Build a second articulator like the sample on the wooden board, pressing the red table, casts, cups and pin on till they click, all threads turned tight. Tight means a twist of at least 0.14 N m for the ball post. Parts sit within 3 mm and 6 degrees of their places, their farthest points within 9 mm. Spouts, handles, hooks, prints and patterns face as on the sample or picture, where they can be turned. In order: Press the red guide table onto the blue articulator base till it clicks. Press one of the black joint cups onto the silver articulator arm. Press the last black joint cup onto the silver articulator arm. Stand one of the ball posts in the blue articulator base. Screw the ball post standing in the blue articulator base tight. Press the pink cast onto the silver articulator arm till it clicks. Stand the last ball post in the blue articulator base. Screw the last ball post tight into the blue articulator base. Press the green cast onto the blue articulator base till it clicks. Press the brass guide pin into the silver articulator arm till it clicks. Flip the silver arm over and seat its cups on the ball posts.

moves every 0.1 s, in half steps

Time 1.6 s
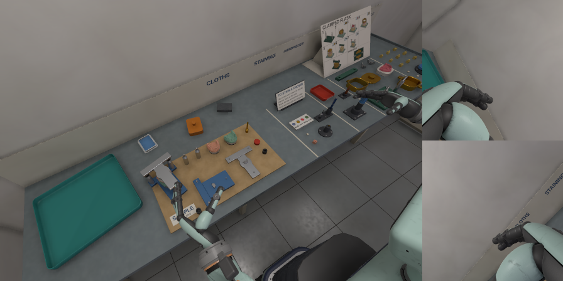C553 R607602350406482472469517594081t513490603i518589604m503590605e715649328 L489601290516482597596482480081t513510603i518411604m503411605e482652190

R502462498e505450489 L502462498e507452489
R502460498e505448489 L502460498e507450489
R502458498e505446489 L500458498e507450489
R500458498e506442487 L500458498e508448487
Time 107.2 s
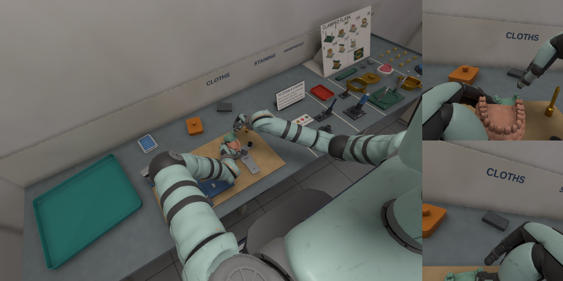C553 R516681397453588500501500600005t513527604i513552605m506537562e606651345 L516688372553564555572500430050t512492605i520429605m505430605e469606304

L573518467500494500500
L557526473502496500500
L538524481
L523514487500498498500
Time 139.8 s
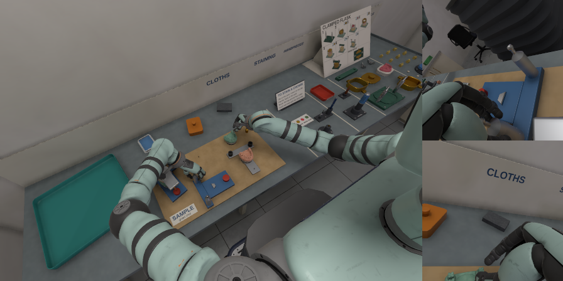C553 R516681397453588500501500600005t513527604i513552605m506537562e606652345 L472689339499600499400499499021t513478604i520444605m505444605e448617278

L502496498500394500500t500501500i500499500e454490423
L502498498502396500500m501499500
L502498498502406500500
L502496498502420500500i500499500e477462475
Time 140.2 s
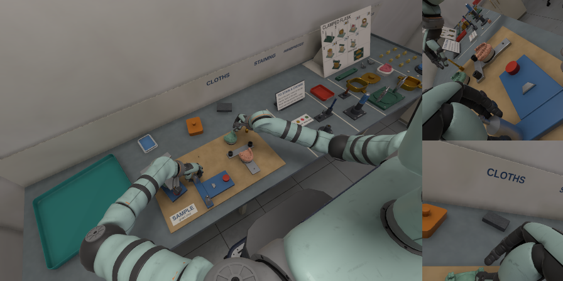C553 R516681397453588500501500600005t513527604i513552605m506537562e606651345 L471690339500600499423499437023t512479604i520443605m505443605e439613263

L502496498502428500500
L506498497500434500500e492488487
L508496499500436498500e501544460
L504496500502432500500e512574450
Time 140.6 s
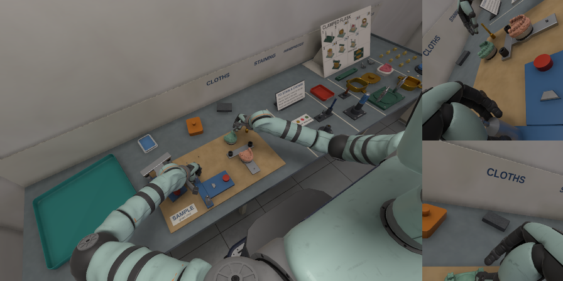C553 R516682397453588500501500600005t513527604i513552605m506537562e606651345 L472690339501600498471499404024t512479604i520443605m506442605e437612258

L500496498502420502500
L500496498500406502500i500499500
L500498500500396502500t500496500i500504500m500499500
L500496502500394502500
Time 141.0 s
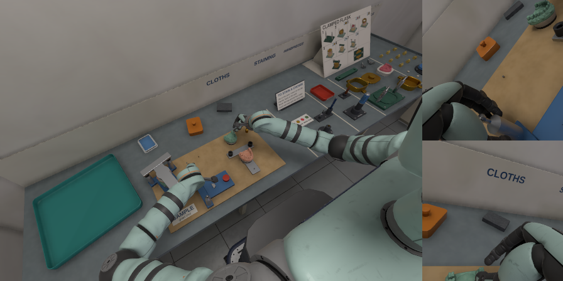C553 R516681397453588500501500600005t513527604i513552605m506537562e606651345 L472689339502600499541499409022t513477604i520443605m506442605e444629253

L500496500500408504500
L502498498500430504500t500497500i500499500
L502498498500456502500t501500500i499500500e535532520
Lt501495499i499503499m500503499
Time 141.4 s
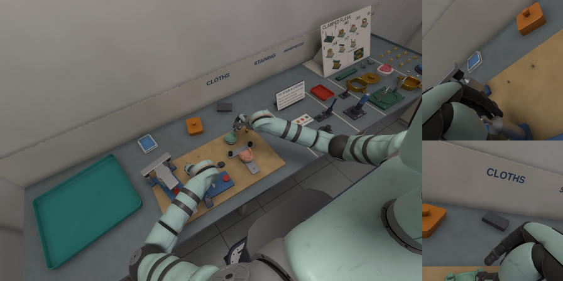C553 R516681397453588500501500600005t513527604i513552605m506537562e606651345 L472689340501600501577500436020t512476604i520444605m506441605e455641257

L500498498498510502500t501492498i499505499m500504499
L502498498498536502500
L502498498500562500500t500495499
L500498498500588498500t500494498i500505499
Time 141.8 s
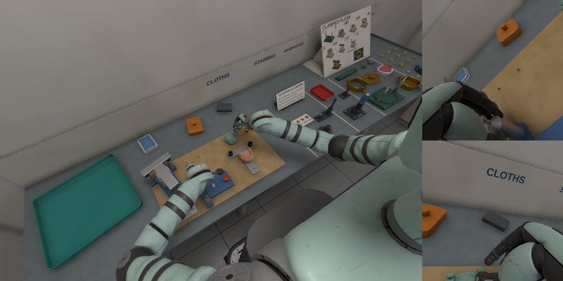C553 R516681397453588500501500600005t513527604i513552605m506537562e606652345 L472689340500600500550500413017t513474604i520445605m506444604e450636255

L500498498500602498500t500493498i500505499m500502500e442418485
L501500496500606498500t500491497i499506498m500503499
L502498498500598498500t501490497m500504499
L502498498500580498500i499507498
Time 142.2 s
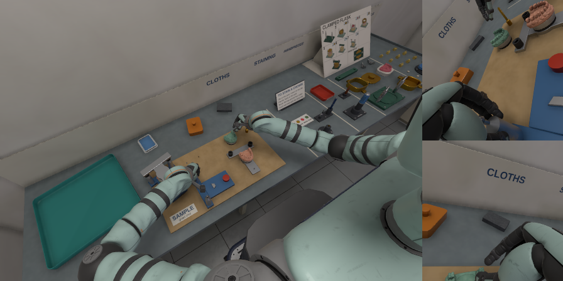C553 R516681397453588500501500600005t513527604i513552605m506537562e606651345 L472690339500600499478499402015t512473603i520446605m506444604e439618255

L502496498500572498500e486420552
L500496500500568500500e495448545
L498496500502566500500i499505499e508510517
L502496500502570500500
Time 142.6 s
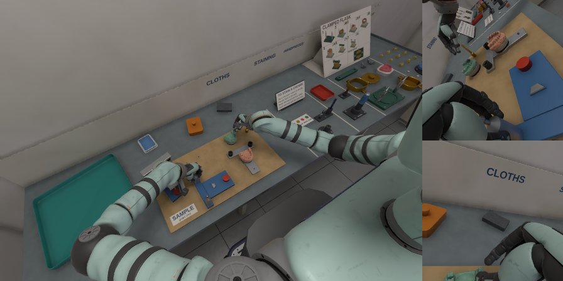C553 R516681397453588500501500600005t513527604i513552605m506537562e606652345 L471689339500600499433499426015t514473604i520446605m506444604e438610262

L502496498500580498500
L502498500500592498500
L504498500502602498500
L506496499500604500500
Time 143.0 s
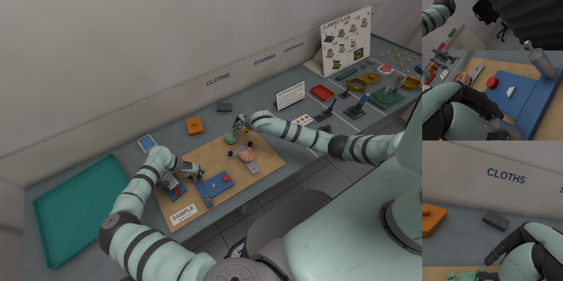C553 R516681397453588500501500600005t513527604i513552605m506537562e606651345 L471690339501600500401501489015t514473604i520447605m506444604e444617271

L506496499500604502500
L506496499500606502500
L506496497500606502500t499490497
L506498497500606502500e565492573
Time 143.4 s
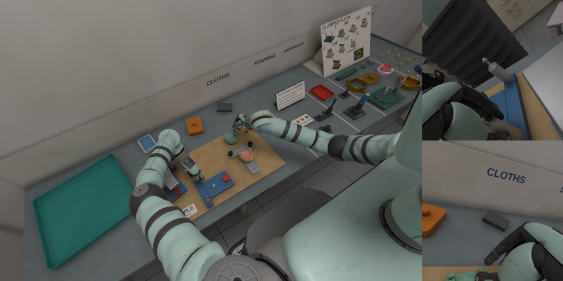C553 R516682397453588500501500600005t513527604i513552605m506537562e606651345 L471690340501600501423501564015t514474604i520448605m506445604e456618288

L506498497500606502500t498489497
L506496497500604502500
L506496497500592502500t499494498i500502499m500501499
L505496495500572502500t500499500i500499500m500499500
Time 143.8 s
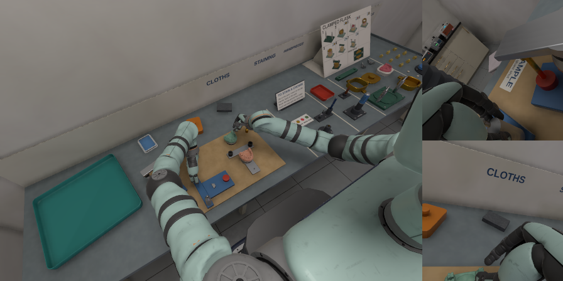C553 R516682397453588500501500600005t513527604i513552605m506537562e606652345 L471689340501600500485500599016t515475604i520448605m506445604e465617297

L505498495500546502500t500501500
L503498496500520502500t499501500i500498500m500498500
hold
Lm500499500
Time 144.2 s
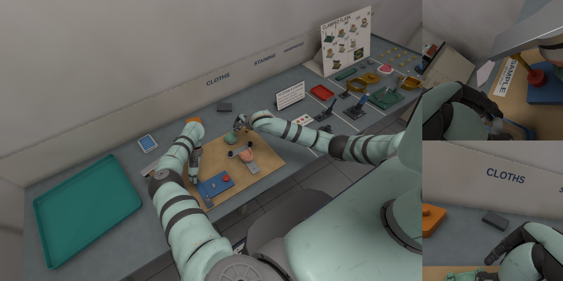C553 R516681397453588500501500600005t513527604i513552605m506537562e606652345 L472689340501600500499500600021t515478604i520446605m506444604e466617297

L502498498500500502500
L502498498500488502500m500501500
L500496498500466500500
L500496496500440500500t499498499
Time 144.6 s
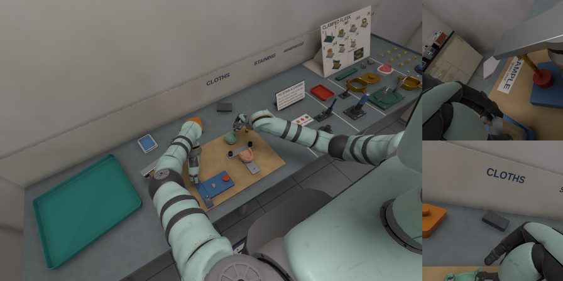C553 R516681397453588500501500600005t513527604i513552605m506537562e606652345 L472689340501600500481500598020t514478604i520446605m506444604e466617298

L500496496502416500500
L500496496502400500500
L500498496500396500500e452498457
L500498496500396500500
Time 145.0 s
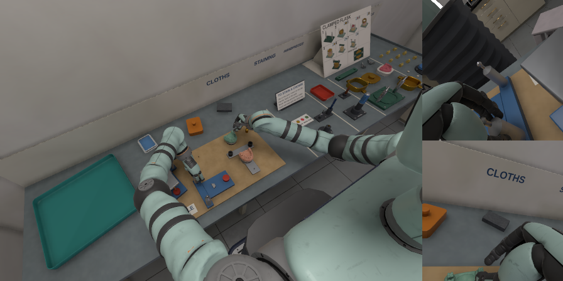C553 R516682397453588500501500600005t513527604i513552605m506537562e606652345 L472690340500600500420499559020t513478604i520446605m506445604e459617291

L501496496502394500500
L501496496502394500500
L501496496502396500500t501498499e446496418
L502496498502394500500t502498500
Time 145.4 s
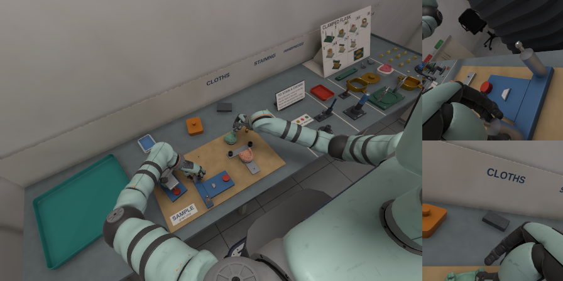C553 R516681397453588500501500600005t513527604i513552605m506537562e606652345 L472690339498600500401498483019t514476603i520446605m506444604e446617274

L502496498502394500500
L502496498504402500500t501500500
L502496500504416500500t500501500e476464469
L502498498502424500500
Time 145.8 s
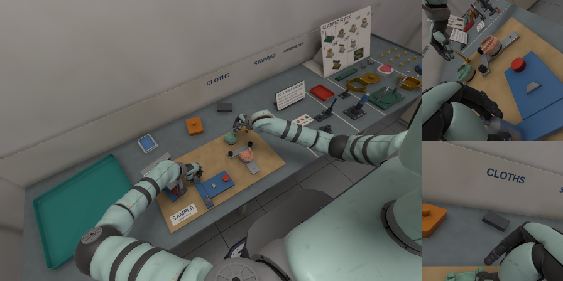C553 R516681397453588500501500600005t513527604i513552605m506537562e606651345 L471690339497600500436498423020t515476603i520445605m506444604e438612262

L504496498502428498500e491496479
L506496497502428498500i499501500e506556453
L504496498502426500500
L500496498502414502500m500502500
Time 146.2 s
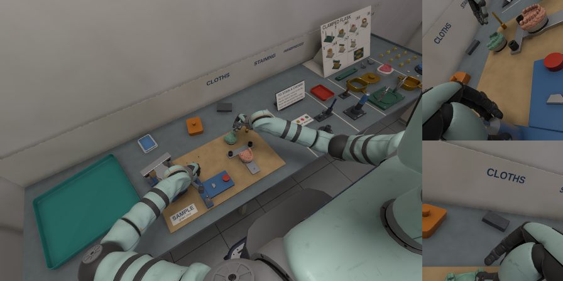C553 R516681397453588500501500600005t513527604i513552605m506537562e606651345 L472689339499600499479499402020t515477603i520445605m506443604e439618254

L500498498502400502500t498501501i500501500m500499501
L500496500502394502500t498498501i500499500
L500496500502396502500
L500496498500412504500t499496500m500499500
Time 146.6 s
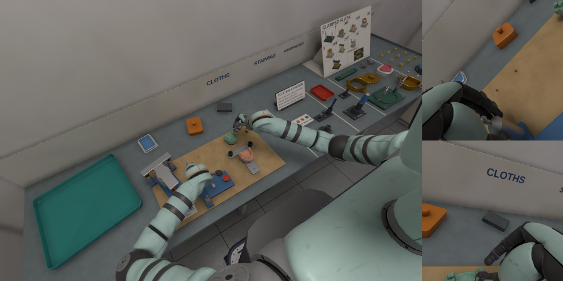C553 R516681397453588500501500600005t513527604i513552605m506537562e606651345 L472689340500600500560500420020t513476604i520444605m506442605e450637254

L502498498499434504500t500496500
L502498498500462502500t501496499i500502500m499502499
L502498498500488502500t501491498i500504499m499505499
L502498498498516502500t502487496i500507498m499507498
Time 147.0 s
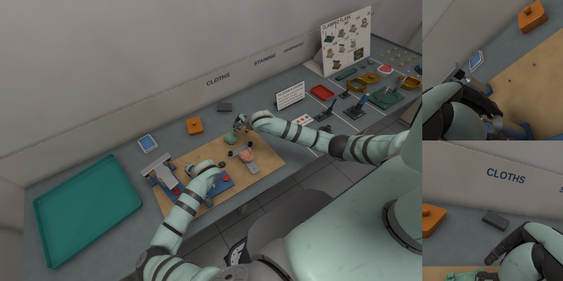C553 R516681397453588500501500600005t513527604i513552605m506537562e606651345 L472689339499600500576501435017t512474604i520445605m505445604e458644256

L502498498498540500500
L500498498500568500500t502488496i499507498m500505498
L500496500500592500500
L502498498498604498500m500504499
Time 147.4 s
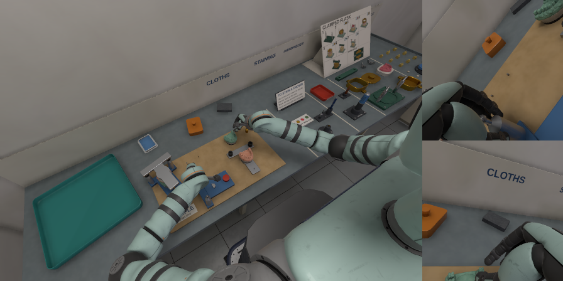C553 R516681397453588500501500600005t513527604i513552605m506537562e606651345 L472689339498600499528500404015t513473604i520445605m505446604e447634252

L504498498498606498500
L504498498500596498500
L506498497500584498500e469410544
L504496498498576498500
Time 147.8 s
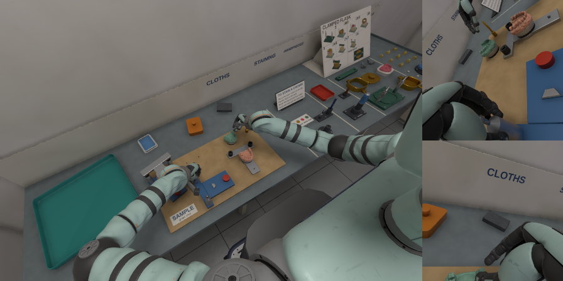C553 R516682397453588500501500600005t513527604i513552605m506537562e606651345 L472690339498600500460499409015t512473604i520445605m504445605e438615256

L502496500498572500500e499464540
L502496500500570500500e514526514
L504496498500576498500
L504496498500590498500
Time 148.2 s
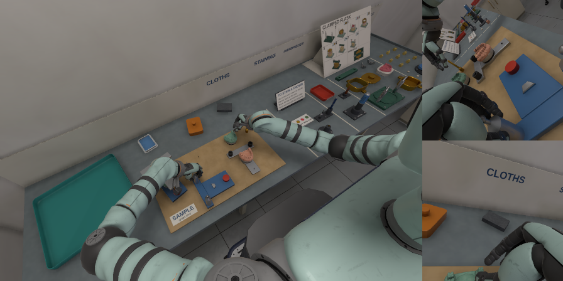C553 R516681397453588500501500600005t513527604i513552605m506537562e606651345 L471690339498600501417499445015t513473604i520445605m504446605e440615262

L506496497500600498500
L506496497500604500500
L506496497500606500500
L506496497498606502500
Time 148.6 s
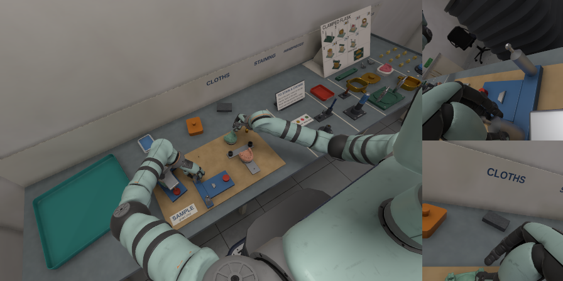C553 R516682397453588500501500600005t513527604i513552605m506537562e606651345 L471690340501600502402500520015t512474604i520446605m504446605e448619277

L505496495498606502500
L505496495498606502500e566492579
L503496496498606502500
L503496496498606502500
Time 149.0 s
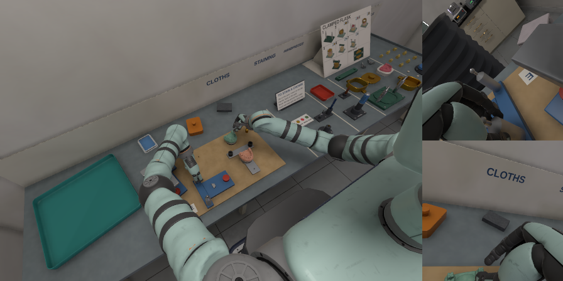C553 R516682397453588500501500600005t513527604i513552605m506537562e606652345 L472690340501600501447500585015t513475604i520447605m504447604e461618293

L503496494500600502500t500491497i499503499m501502499
L501496494500582502500t500497500i500501500m500501500
L501496496498558502500t499500500i500499500m500499500
L501496496500530504500t499501500i500498500m499498500
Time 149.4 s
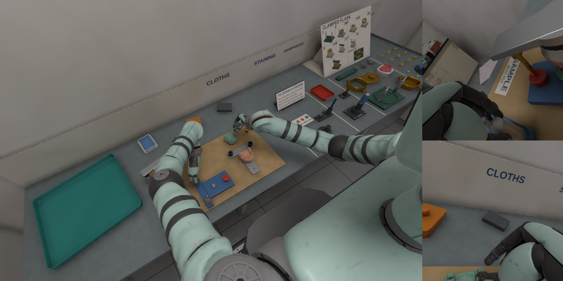C553 R516681397453588500501500600005t513527604i513552605m506537562e606652345 L472689340501600499498501600018t514477605i520446605m505447604e466618297

Lt499501500i500498500m500497500
Lt499500499i500498500m500498500
Li500499500
L500498498500496500500
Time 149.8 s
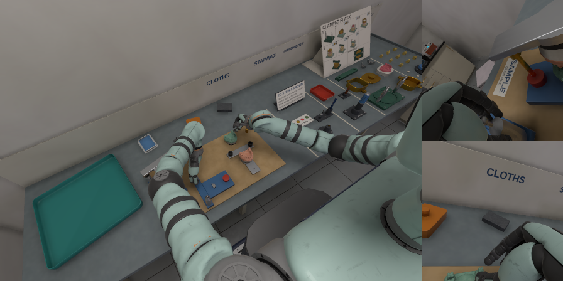C553 R516681397453588500501500600005t513527604i513552605m506537562e606652345 L472689340500600500499500600021t513478604i520444605m505445604e466618297

L500498496500480500500i500501500
L501496496500458500500
L502496498500434500500
L500496498500416500500e480496486
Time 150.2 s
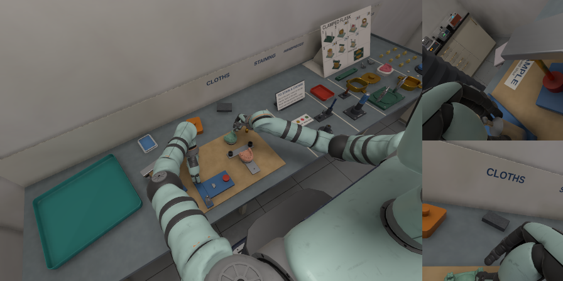C553 R516681397453588500501500600005t513527604i513552605m506537562e606652345 L472689340500600500461500592021t512478604i520445605m505445604e465618296

L500498496502410500500
L500498496502410500500t500501501i500501501m501501501
L500496496500410500500i500503501m501503501
L501496496502414500500i500504500
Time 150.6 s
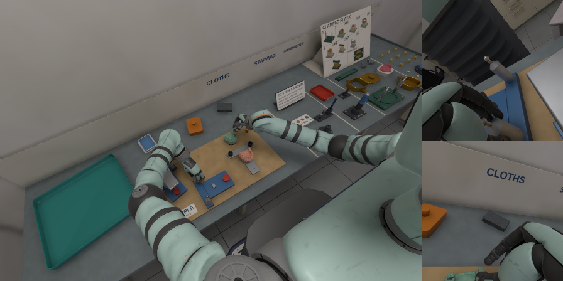C553 R516681397453588500501500600005t513527604i513552605m506537562e606652345 L472689340499600500411499546020t512479605i520446606m505446605e456618288

L501496496502430500500i500506500m500505500e460500451
L500496498502450498500i500506500m500501500
L500496500502474498500t500497499i500501499m500501499
L500498500500498500500t501493498i499502498m500503498
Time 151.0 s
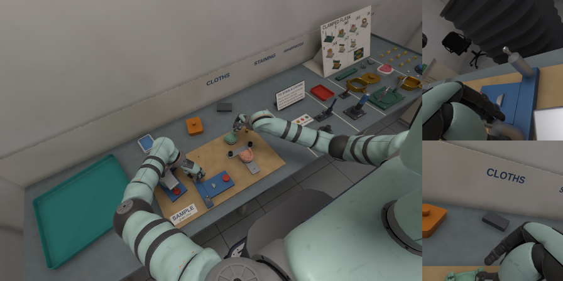C553 R516681397453588500501500600005t513527604i513552605m506537562e606651345 L472689339500600501401500517018t512478605i520449606m506446606e449618279

L502498500500522500500t501489498i499504498m500506498
L502498500500542500500t501489498m499506498
L502496500500566500500
L502496498500584500500t499490497i499506498m499506498
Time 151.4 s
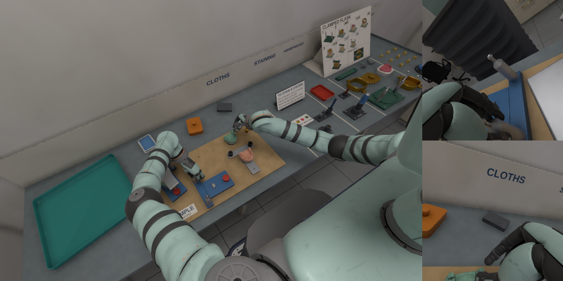C553 R516681397453588500501500600005t513527604i513552605m506537562e606651345 L472689340501600501415500553015t515475604i520449605m505447605e454618286

L504498498500590502500t498490497
L504498498500592502500
L504498500500594500500t495490497e543494541
L504496500498588500500t495493498i499504499m501504498
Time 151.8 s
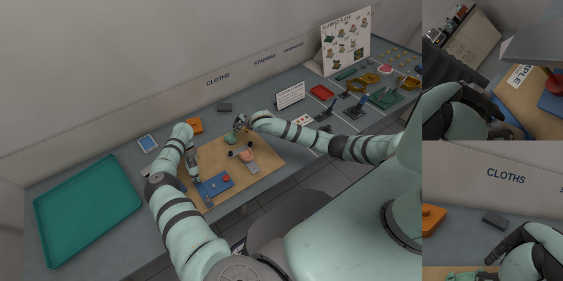C553 R516682397453588500501500600005t513527604i513552605m506537562e606652345 L471690339501600501461500592013t518474604i520450605m504448605e464618296

L504496500498572502500t498499500i500501500m500501500
L506496499500552502500t499502500i500499500m500499500
L508496499500528500500t498503500i500498500m499499500
Lt498503500i500497500m500498500
